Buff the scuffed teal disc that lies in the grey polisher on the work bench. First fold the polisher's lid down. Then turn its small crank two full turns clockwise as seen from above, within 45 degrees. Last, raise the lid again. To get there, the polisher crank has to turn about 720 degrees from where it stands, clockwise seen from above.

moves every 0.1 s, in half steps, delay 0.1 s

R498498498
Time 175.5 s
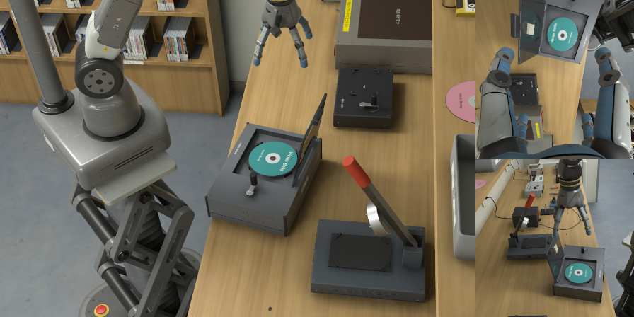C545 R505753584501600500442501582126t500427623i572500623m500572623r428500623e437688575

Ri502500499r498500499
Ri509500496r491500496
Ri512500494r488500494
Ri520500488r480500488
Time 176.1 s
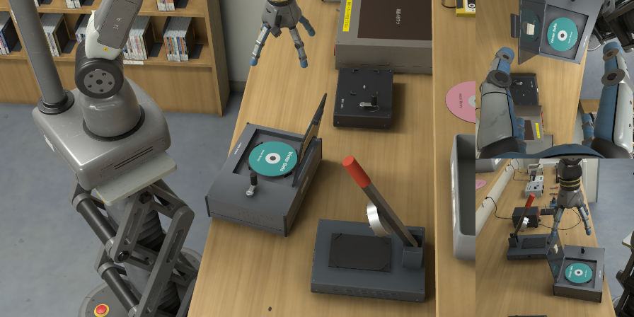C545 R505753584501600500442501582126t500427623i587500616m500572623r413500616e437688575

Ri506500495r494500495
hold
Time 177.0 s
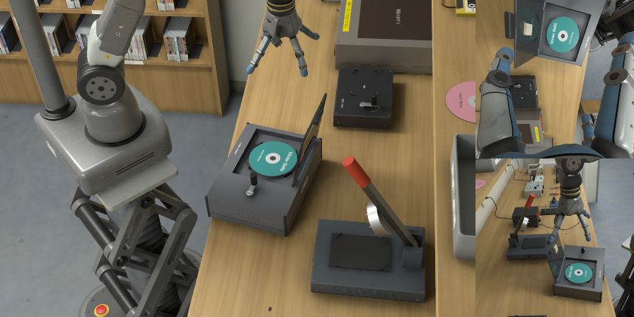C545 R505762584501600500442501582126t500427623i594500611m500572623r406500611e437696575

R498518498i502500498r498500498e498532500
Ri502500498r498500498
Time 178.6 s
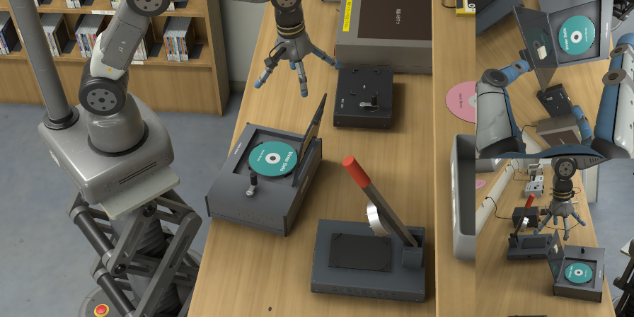C545 R513766571511599498489503599081t500450623i592500612m500544623r408500612e439701571

R518508467501538492500t500508500m500495500
R520510467501536492500t500508500m500495500
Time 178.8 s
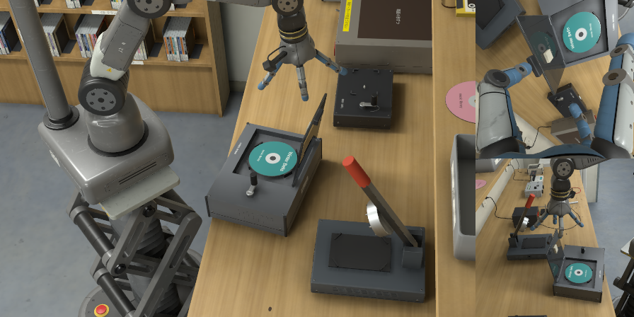C545 R515767567514599497503502600070t500454623i592500612m500538624r408500612e440702570

R520512469501536492500t500509500m500496500
R519518473499536492500t500503500i504500497m500493499r496500497
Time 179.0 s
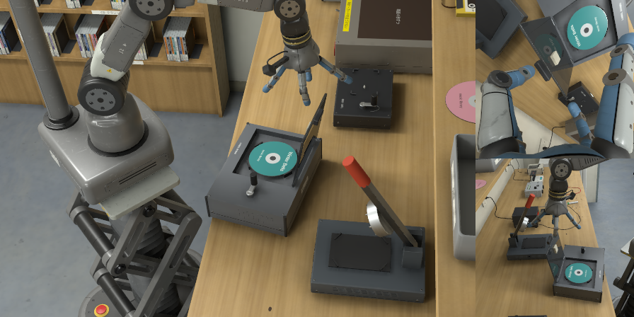C545 R518768564516599496517501599064t500459623i592500612m500537624r408500612e441703569

R514522480499532492500t500514496i502500498m500476492r498500498
R508520487501526494500t500503499i503500497m500495499r497500497
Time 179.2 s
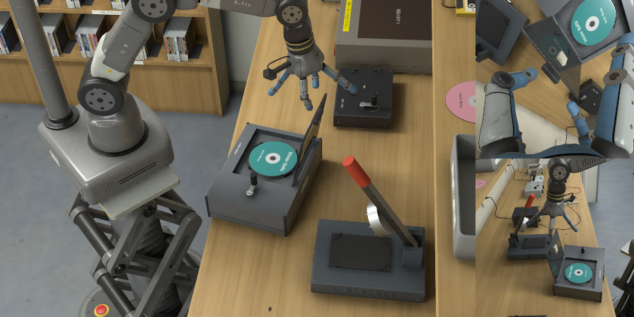C545 R520771562518598494529501596054t500463623i594500611m500530622r406500611e442703568

R503514493501518496500t500516496i500500499m500482494r500500499
Rt500498502i502500498m500512503r498500498
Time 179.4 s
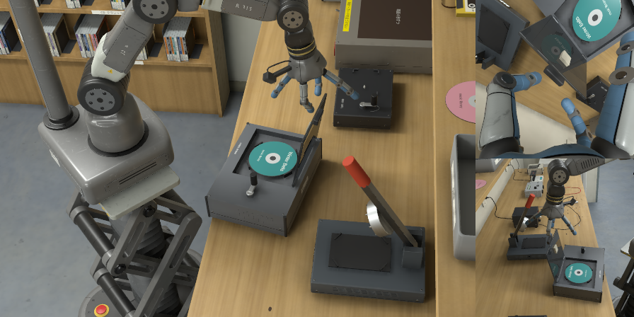C545 R521773561519598493537500593042t500468621i594500610m500523621r406500610e443704568

hold
hold
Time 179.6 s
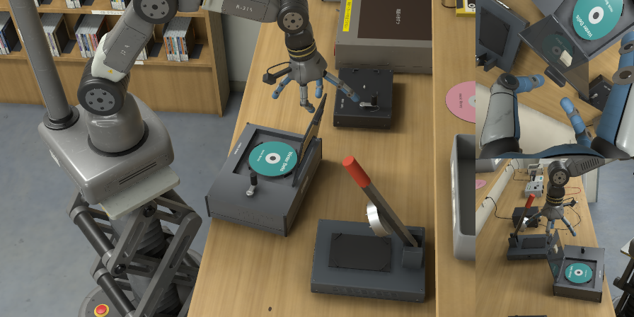C545 R521773561519598493537500593045t500469622i595500609m500527622r405500609e443704568

hold
hold
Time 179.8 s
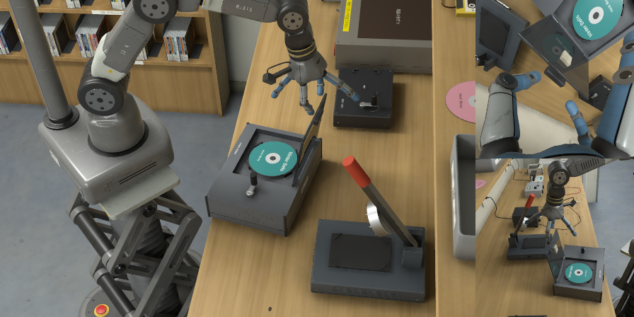C545 R521773561519598493537500593054t500466623i596500608m500533623r404500608e443704568

R496496499
hold
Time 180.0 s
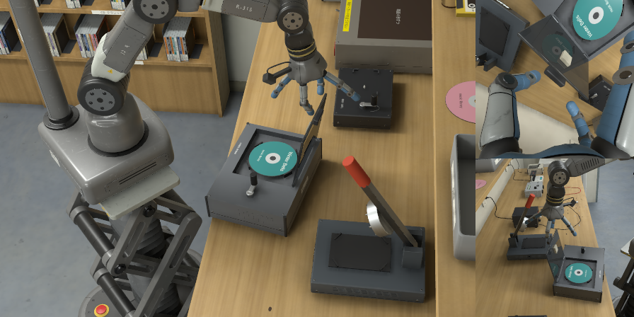C545 R520773561519598493537500593055t500466623i596500608m500534623r404500608e443704568

hold
R498498498
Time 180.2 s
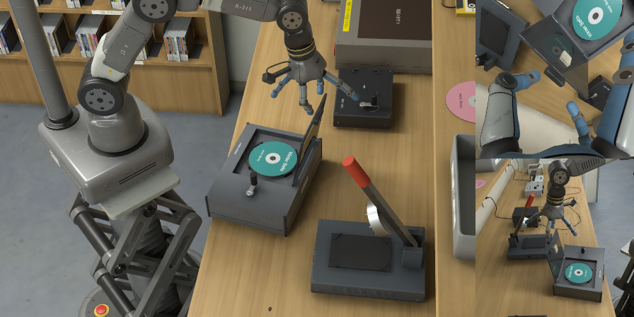C545 R520773561519598492537500593055t500466623i596500608m500534623r404500608e443704568

hold
R498500498
R501514496
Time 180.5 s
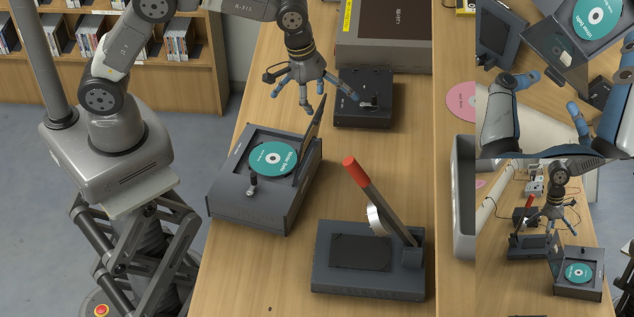C545 R520773561519598493537500593055t500466623i596500608m500534623r404500608e443704568

R505530495
R507538495
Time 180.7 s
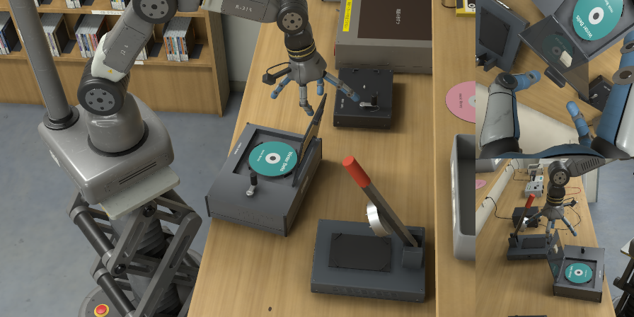C545 R521775560519598493537500593055t500466623i596500608m500534623r404500608e444704568

R507536495t500503500m500497500
R505530497t500508498i499500501m500489498r501500501
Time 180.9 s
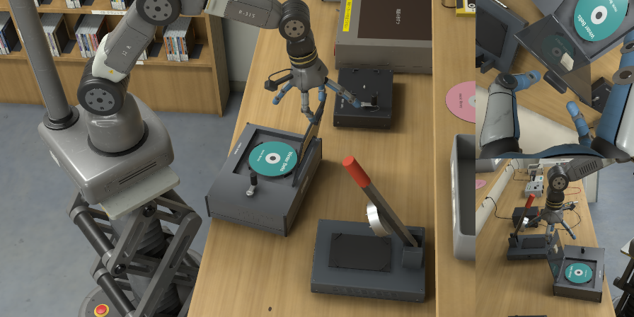C545 R522780560519598493537500593055t500466623i596500608m500534623r404500608e446706568

R503520496t500503500i501500500m500497500r499500500
R500510498t500511497i498500502m500485496r502500502
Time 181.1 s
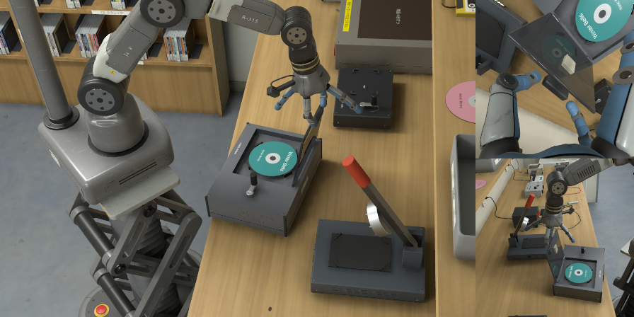C545 R522783560519598493537500593046t500470623i596500609m500529622r404500609e447707568

Rt500498501i501500500m500503501r499500500
Rt500497501
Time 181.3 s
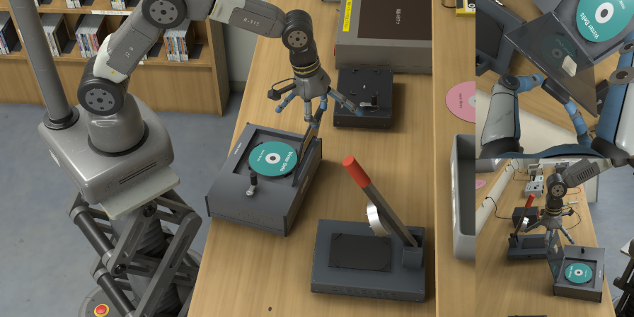C545 R523784560519598493537500593041t500473622i596500609m500527622r404500609e447707568

Rt500502500i501500499m500497500r499500499
Rt500518493i498500501m500475490r502500501
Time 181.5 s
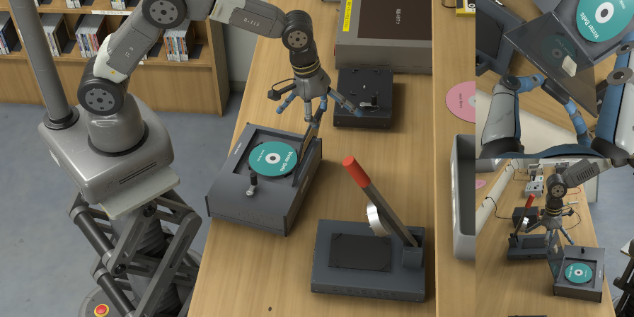C545 R523784560519598493537500593046t500470623i596500609m500529623r404500609e447707568

Rt500530484i495500504m500460475r505500504
Rt500504499i501500500m500494499r499500500
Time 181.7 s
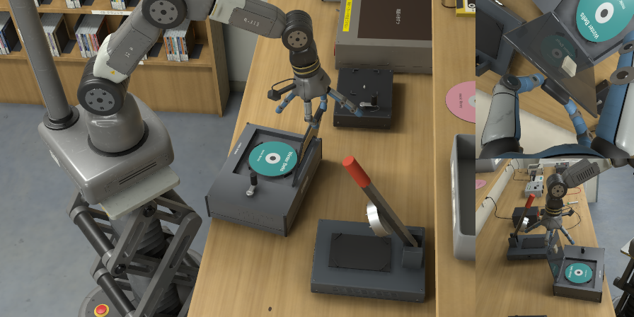C545 R523784560519598493537500593039t500474622i595500610m500526622r405500610e447707568

Rt500517493i499500501m500477489r501500501
Rt500528484i496500503m500462475r504500503
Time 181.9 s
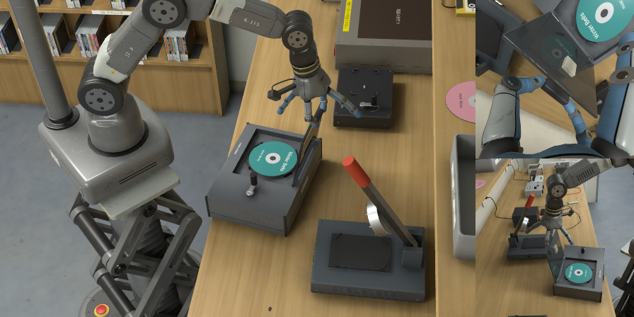C545 R523784560519598493537500593038t500474622i594500610m500526622r406500610e447707568

Rt500532479m500458467
Rt500532479i495500504m500457467r505500504
Ri494500504r506500504
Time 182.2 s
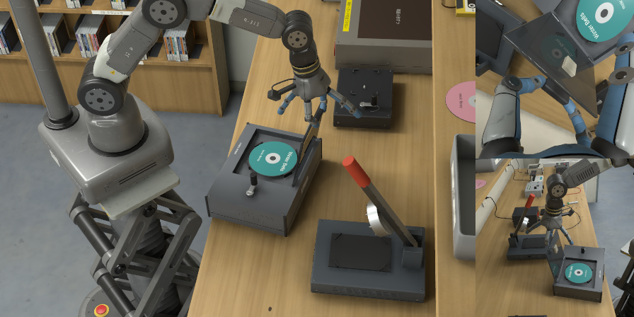C545 R523784560519598493537500593037t500475622i590500613m500525622r410500613e447707568

Rt500531480i494500504r506500504
Ri494500504r506500504
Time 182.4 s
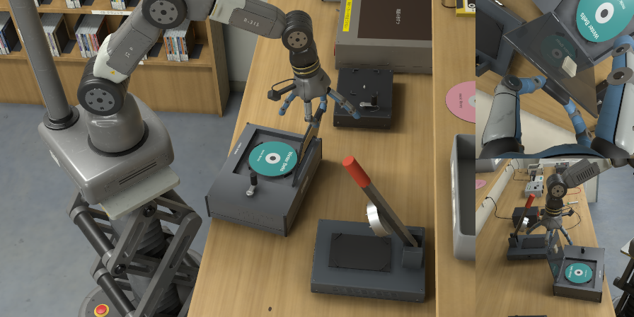C545 R523784560519598493537500593037t500475622i587500615m500525622r413500615e447707568

R496496499i494500503r506500503
R483492505500502502500i494500503r506500503
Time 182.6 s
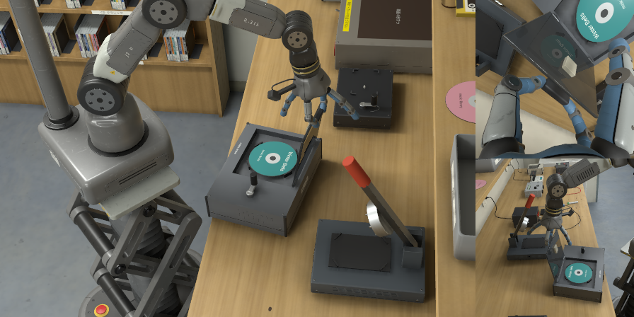C545 R522784560519598493537500593037t500475622i584500617m500525622r416500617e447707568

R465490512i494500503r506500503
R445490520502500502500
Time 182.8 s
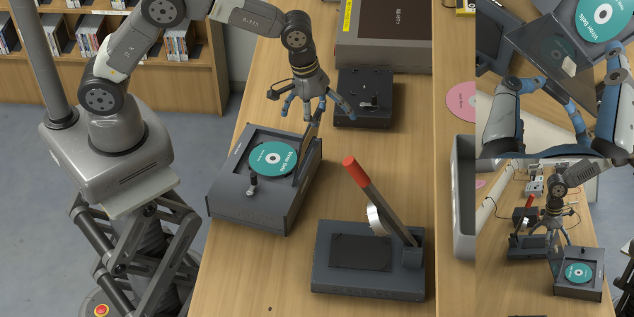C545 R520783561518598492538500593037t500475622i580500619m500525622r420500619e444705568

R430492526501500504500i496500502r504500502
R422500528501500504500
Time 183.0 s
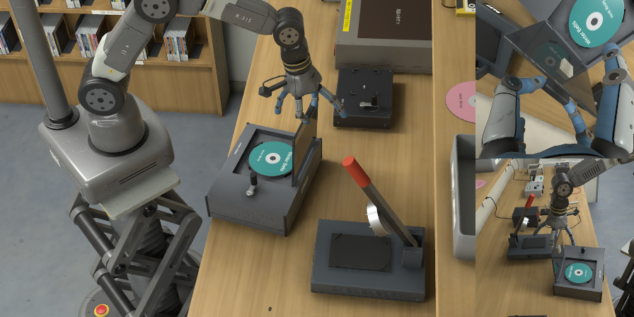C545 R514783563518598493537500593037t500475622i578500620m500525622r422500620e439701569

R419508530501500504500
R422518528503500507500
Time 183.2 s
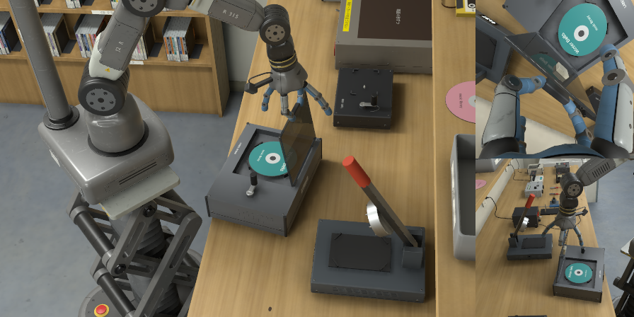C545 R506783567517598493537500593037t500475622i576500621m500525622r424500621e433698571

R426528527503500507500
R428536525503500507500
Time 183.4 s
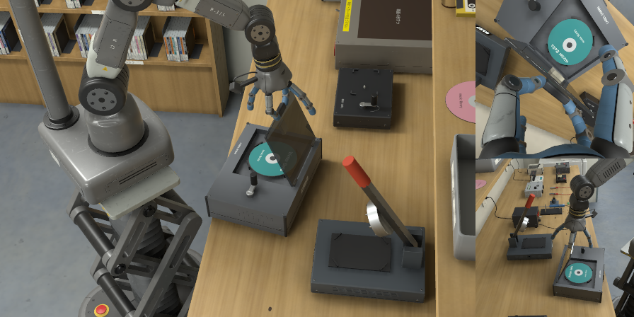C545 R497786570515599494537500593037t500475622i576500621m500526622r424500621e429696571

R432544524503500507500
R439554521501500506500
